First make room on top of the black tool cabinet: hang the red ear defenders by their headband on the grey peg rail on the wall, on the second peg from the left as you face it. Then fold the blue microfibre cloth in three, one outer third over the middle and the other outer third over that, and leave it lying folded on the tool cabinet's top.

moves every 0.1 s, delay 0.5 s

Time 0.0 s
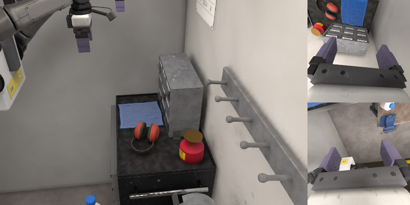C533 R440593482500600500512500401094e375572441 L459592595500600500488500599094e386579609

hold
B505500500
B517500500
B533500500
B546500500
B555500500
B557500500
B552500500
B541500500
B526500500
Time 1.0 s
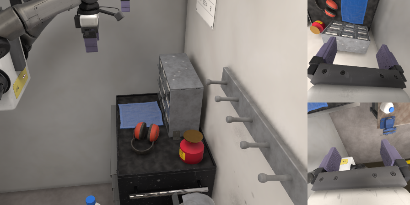C533 R452593483500600500512500401094e386572442 L471592596500600500488500599094e398579611

B511500500
hold
hold
hold
hold
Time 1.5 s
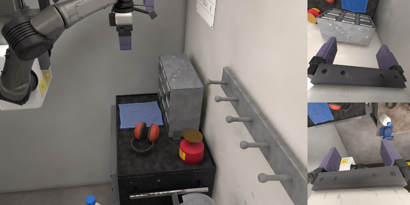C533 R477593486500600500512500401094e410572445 L495592599500600500488500599094e422579614

hold
R500501500500500500460
R499509503500503500460e503505495
R499519506500506500460e507512489
R498532510501509500500e511519484
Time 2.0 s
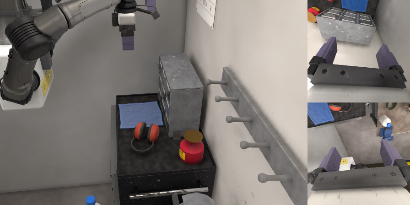C533 R476593486500600500512500401094e410572445 L495592599500600500488500599094e422579614

R498541513501512499460e510519484
R497548515501515499460e511521485
R496550517501516500468
R497551517502516500500e512519491
R497551516502516499500e513519492
R497552516501516499500
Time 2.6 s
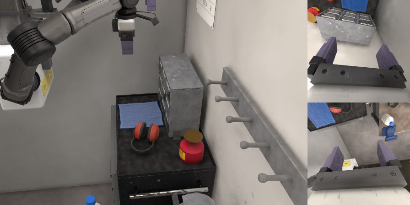C533 R476603489500600501502501400071e414578439 L495592599500600500488500599094e422579614

R496551517501516499500
R497551517501516500500e516518500
R497551516501516500500e518520501
R497552516502515499500e517515505
R496551516502515499500e518517506
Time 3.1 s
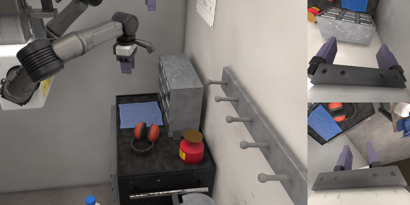C533 R474627497502600502476502403034e419586435 L495592599500600500488500599094e422579614

R496551516501516499500e521522507
R497551517501516499500e521519511
R498551516501516499500e522523511
R498552514501516499500e522529510
R498552513502516499500e521528512
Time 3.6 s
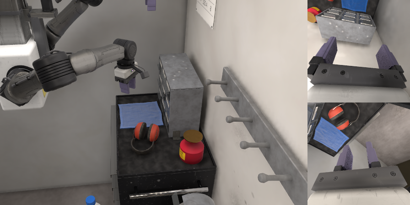C533 R472657507504600503447505415034e430596437 L495592599500600500488500599094e422579614

R499552511502516500500e520532512
R501552509501516500500e519536510
R502554507501516499500
R503551505501515499500
R503546503501514499500e511533509
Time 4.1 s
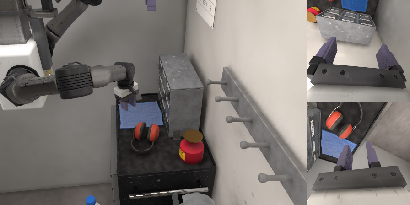C533 R471684515506600503425507435034e441610443 L495592599500600500488500599094e422579613

R503535502501511499500e506532501
R502524501501507499500e503524500
R501512500500504499500
R500504500500501500500
R500500500
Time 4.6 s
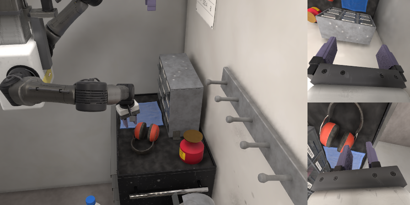C533 R472712519508600503409508459034e450628449 L495592599500600500488500599094e422579614

hold
R500500499
R501505496
R503512492500501500500
R504521486
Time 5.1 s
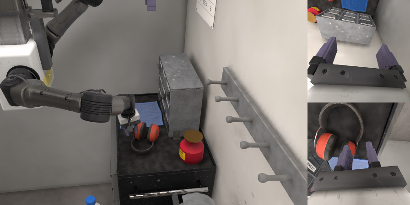C533 R472721519509600503406509467034e451634449 L495592599500600500488500599094e422579613

R505528483500502500500
R505533485e496527493
R503533491e497529495
R501528495e499523500
R500520498e500515502
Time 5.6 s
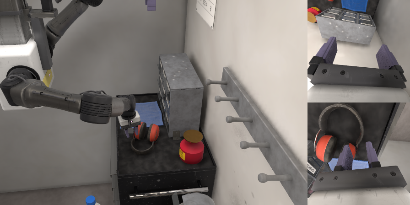C533 R473724517509600503406509468034e450637448 L495592599500600500488500599094e422579613

R500514500
R500511501
R500507500
hold
hold
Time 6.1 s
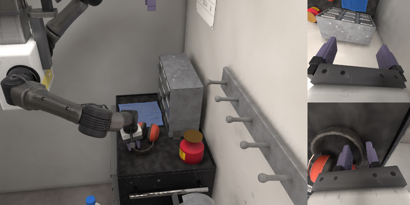C533 R475739511509600503405509469034e449647446 L495592599500600500488500599094e422579614

R500502500500500500466
hold
hold
hold
hold
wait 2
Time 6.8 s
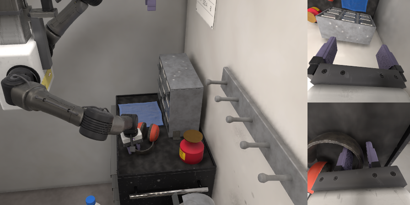C533 R475743512508600503405509469034e449650447 L495592599500600500488500599094e422579614

hold
hold
hold
R500492499
R500481499
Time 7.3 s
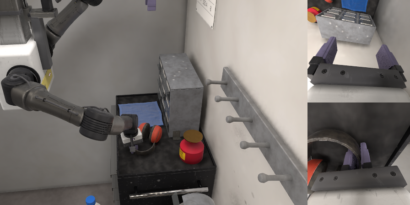C533 R475743512509600503405509469012e449651447 L495592599500600500488500599094e422579614

R501465497498499498500
R502455492497497496500
R503454484494493494500e492467486
R504459476490490492500e490467485
R505462473488489491500e489471486
R505464473488489491500e486481482
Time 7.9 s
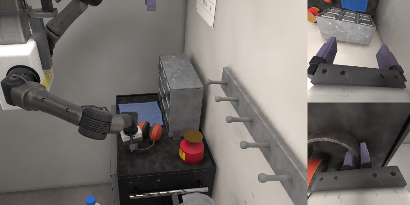C533 R475736511509600502406509469012e448646445 L495592599500600500488500599094e422579614

R506464473489489490500e483488479
R506465473489489490500
R506465473488489490500
R507465474488489490500e481490480
R508466475489489490500e480496480
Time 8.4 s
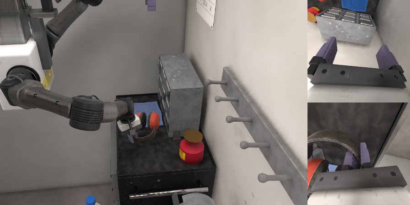C533 R477714499524596488414515451012e443631436 L495592599500600500488500599094e422579614

R509466475489489490500e479495480
R510467476489489490500e480491484
R512467477488489491500e481491485
R513468477488489491500e480497484
R515469478489489490500e479505482
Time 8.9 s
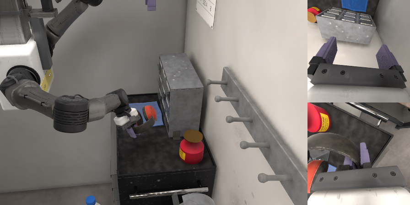C533 R480697487543587477428517433011e435626428 L495592599500600500488500599094e422579614

R516470479489489490500
R517470480489489490500
R518471480489489490500
R519472480489489490500
R521472481489488490500
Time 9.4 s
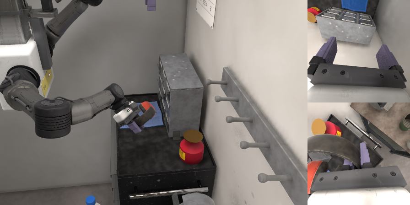C533 R487679473564571470448511415011e422624416 L495592599500600500488500599094e422579613

R522473483489488490500
R523473483489489490500
R524474484489489490500e490508493
R526475484489489490500
R526476485489489490500
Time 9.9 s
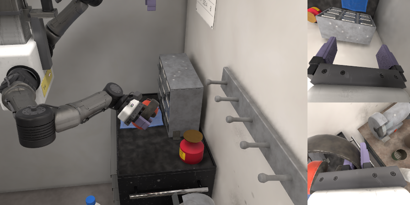C533 R497664463581552473468500405011e413625410 L495592599500600500488500599094e422579613

R528476486488489490500
R528478487489489491500
R524482490491490492500
R520486493493492494500e502508500
R518488494494493495500e503518499
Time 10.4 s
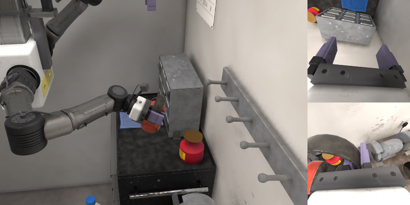C533 R510650454593531482487483402011e408628406 L495592599500600500488500599094e422579614

R519489494494494494500e505527499
R520488493493493493500e507526501
R521488492493493494500e509522503
R524485491492492493500e512516505
R530483491491490491500e516510508
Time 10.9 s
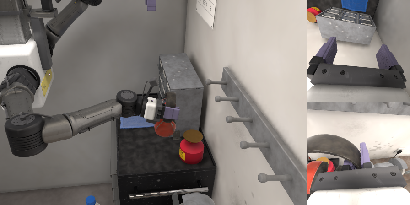C533 R522642450598517493499469405011e409629407 L495592599500600500488500599094e422579614

R534483492490489491500e520506511
R534484492490490491500e523502514
R530486494491492492500e522498515
R522490496494494494500
R513493497496496497500
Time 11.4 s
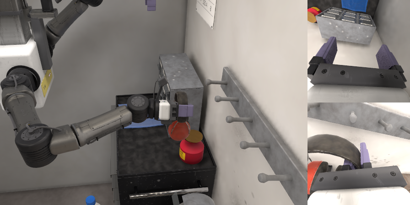C533 R533635446600505505507456411011e413640408 L495592599500600500488500599094e422579613

hold
R501498500
hold
hold
R508500501500499499500
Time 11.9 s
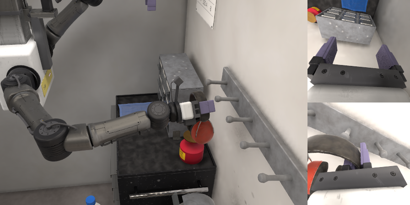C533 R549628442597493521513441421011e424640416 L495592599500600500488500599094e422579613

R517500503
R526499505501499498500
R530498505501499498500
R531501504500499498500
R527501504
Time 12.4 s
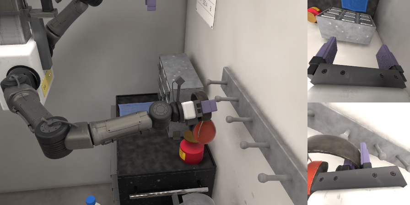C533 R550628442597493522513440421011e425640417 L495592599500600500488500599094e422579613

R519505503500499499500
R510508501
R505511499
R503512500
R502512499
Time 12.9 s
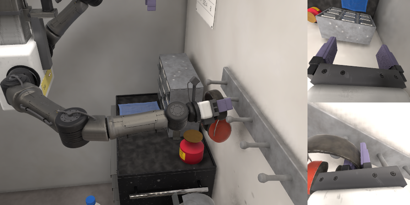C533 R563628445596489524513440421011e436639427 L495592599500600500488500599094e422579613

hold
hold
R502506499500502502500
R502503499503503504500
R502503498505505506500
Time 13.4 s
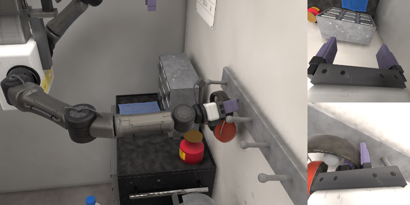C533 R567630446596488526514442420011e441640433 L496592599500600500488500599094e422579613

R503504497506506509500
R502507497507506510500
R501508497507506510500
R501508498506505508500
R501505499504504506500
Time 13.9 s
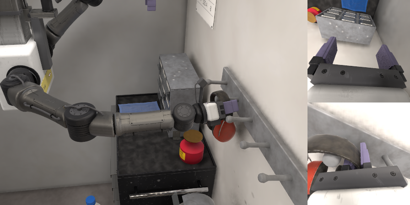C533 R568631445597493522515447417011e441637433 L495592599500600500488500599094e422579613

R502503499502503504500
hold
hold
hold
R503500500500501500525
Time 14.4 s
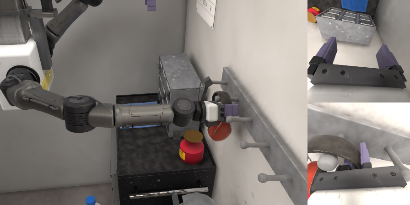C533 R568634444599505514514458411011e441630434 L495592599500600500488500599094e422579613

hold
hold
hold
hold
hold
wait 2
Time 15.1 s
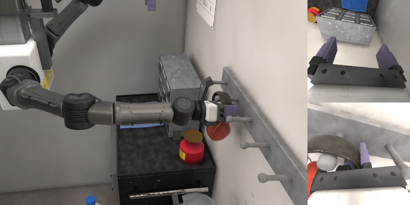C533 R568634444599507512514459410015e441628434 L495592599500600500488500599094e422579613

hold
hold
hold
hold
hold
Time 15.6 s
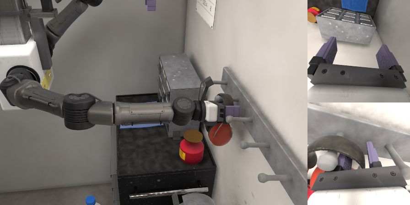C533 R568634444599507512514459410036e441628434 L495592599500600500488500599094e422579613

hold
hold
hold
hold
hold
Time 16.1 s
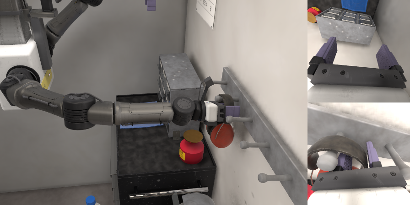C533 R568634444599507512514459410036e441628434 L495592599500600500488500599094e422579613

hold
hold
hold
hold
hold
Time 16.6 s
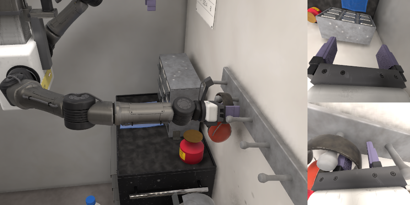C533 R568634444599507512514459410036e441628434 L495592599500600500488500599094e422579613

hold
hold
hold
hold
hold
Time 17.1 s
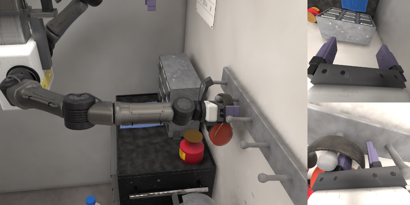C533 R568634444599507512514459410036e441628434 L495592599500600500488500599094e422579613

hold
hold
hold
hold
hold
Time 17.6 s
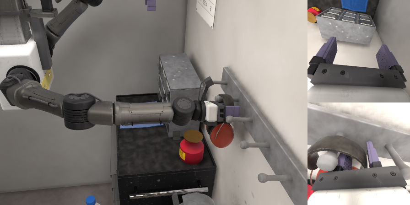C533 R568634444599507512514459410036e441628434 L495592599500600500488500599094e422579613

hold
hold
hold
hold
hold
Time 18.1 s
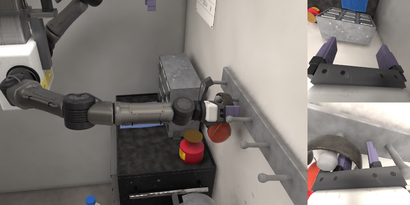C533 R568634444599507512514459410036e441628434 L495592599500600500488500599094e422579613

hold
hold
hold
hold
hold
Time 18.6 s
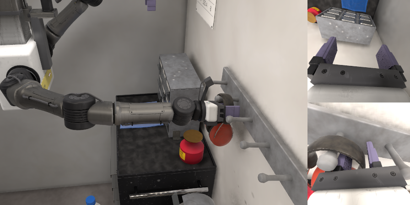C533 R568634444599507512514459410036e441628434 L495592599500600500488500599094e422579613

hold
hold
hold
hold
hold
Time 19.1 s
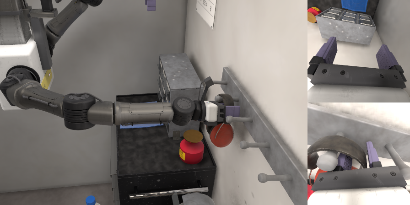C533 R568634444599507512514459410036e441628434 L495592599500600500488500599094e422579613

hold
hold
hold
hold
hold
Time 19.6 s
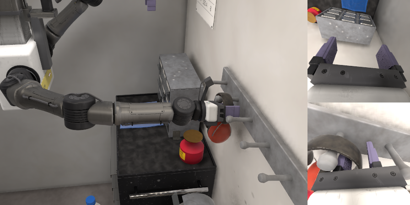C533 R568634444599507512514459410036e441628434 L495592599500600500488500599094e422579613

R494501500 L500507494500500500460
R484502499 L500516487500500500460e498499511
R468503496e472516465 L500528479500500500460e501503515
R456503496e463518459 L500536472500500500460e503505512
R451507503500500502500 L500541468500500500460e503504505
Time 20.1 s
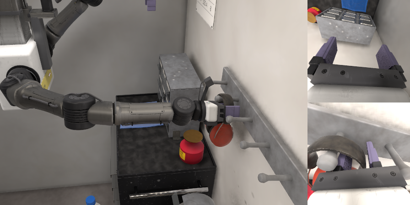C533 R568634444599507512514459410036e441628434 L495592599500600500488500599094e422579613

R453512513501501505500 L500543467500500500460e504504500
R458519525502502508500 L500545467500500500465e508510500
R463524532502502510500 L500546467e511515499
R466526536502502512500 L500546470
R467526537502502512492 L500547472499499500500
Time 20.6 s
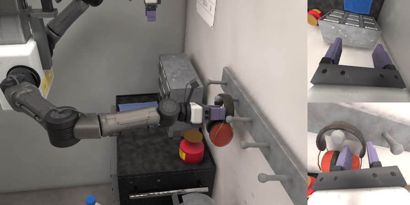C533 R553636443599508511513459410036e430633421 L495605589500600500488500599068e422580618

R466526537502502512500 L500549475
R466527536502502512500 L500551477
R466526536502502512500 L500552481e511516491
R467526537502502512500 L501553484
R467527537502502512500 L501554487
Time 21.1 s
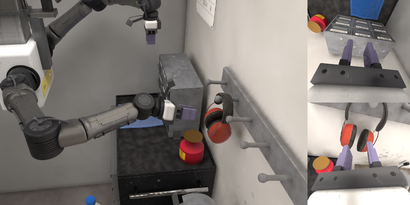C533 R531648459596525507516465408036e418636411 L496631571500600500488500599028e428587617

R467527537501502512500e513499509 L501554491
R467527537501502512500e516497512 L500554494
R468527537502502512500 L500555496e514530500
R468529536502503512500 L500556499e514533502
R469528537502503512500 L501555501
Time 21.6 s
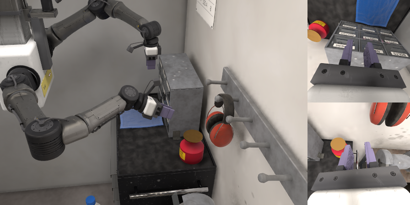C533 R513662478589545505519472406028e420637412 L496659561500600500487500599028e435597613

R471529538502502512500 L501556502e511536502
R471530538502502513500 L501555501500499500500e510540502
R472531537502502513500 L501555502
R473531538502503512500 L501555502e507540498
R474531538502503512500 L500553502500500499500e505540500
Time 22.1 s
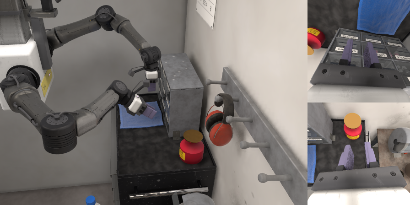C533 R495676497578563502520479404028e429637420 L496689560500600500487500599028e441612612

R474532538502502512500 L500549502e503538499
R476532538502502512500 L501538501
R477533538502502512500 L500525500
R478533539502502512500 L501512501
R479534539502503512500
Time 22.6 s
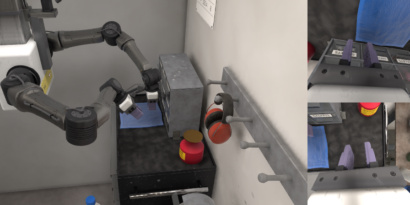C533 R482691514564577502520486403028e440641432 L497715560499600500486500599028e445629612

R481535539502503512500 L500500500
R482535538502502512500
R483533536502502511500
R486530532502502510500
R490524525502501507500
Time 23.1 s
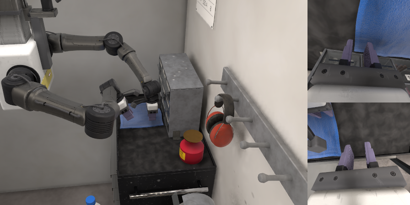C533 R468710537544590502517494402028e453654455 L497730561500600500486500599028e446643611

R493517518501501505500
R496508509
R499502503
hold
hold
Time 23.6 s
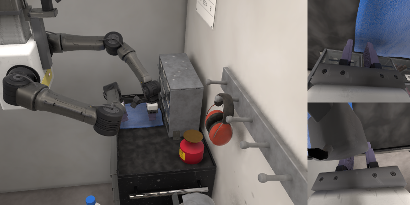C533 R461725553527596503514499401028e455665470 L497730561500600500486500599028e446643611

R500500500
hold
hold
hold
hold
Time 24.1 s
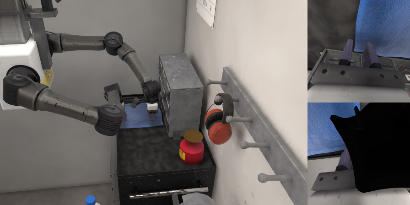C533 R459728556524597503514500401028e455668475 L497730561500600500486500599028e446643611

hold
hold
hold
hold
hold
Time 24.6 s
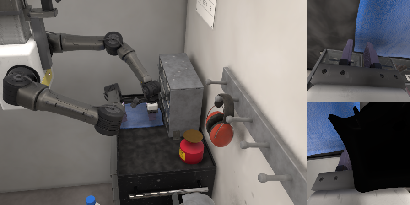C533 R459729556524597503514500401028e455668475 L497730561500600500486500599028e446643611

hold
hold
hold
hold
hold
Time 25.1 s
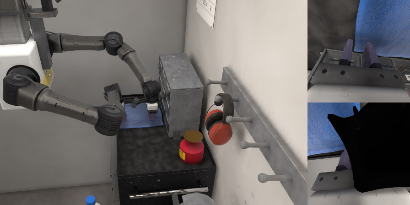C533 R459729556524597503514500401028e455668475 L497730561500600500486500599028e446643611

hold
hold
hold
hold
hold
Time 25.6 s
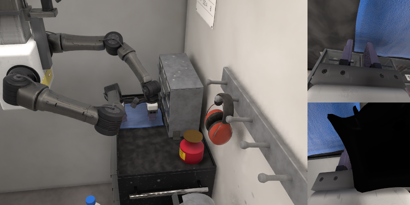C533 R459729556524597503514500401028e455668475 L497730561500600500486500599028e446643611

R500501500 L500501500
R500507500 L500506500
R500514501 L500513500
R500521501 L500521500
R501524501500501500500 L501525501e498525499
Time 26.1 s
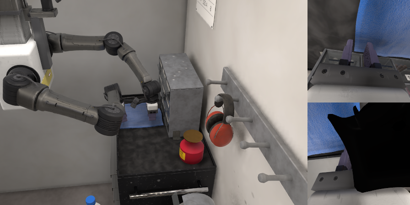C533 R459729556524597503514500401028e455668475 L497730561500600500486500599028e446643611

R501522500 L501523501500501500500e498524499
R501517501 L500517502e498517500
R500513500 L500512500e499510497
R500511500 L501511500
R500506500
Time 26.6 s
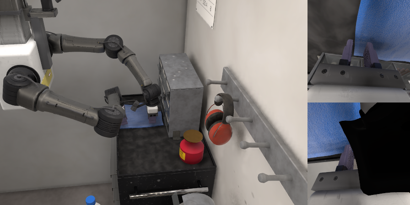C533 R459737557524597503513500401028e454672476 L497737561500600500487500599028e446650610

L499504500500500500497
L498504500500500500490
L499504500500500500490
L499504500500500500490
hold
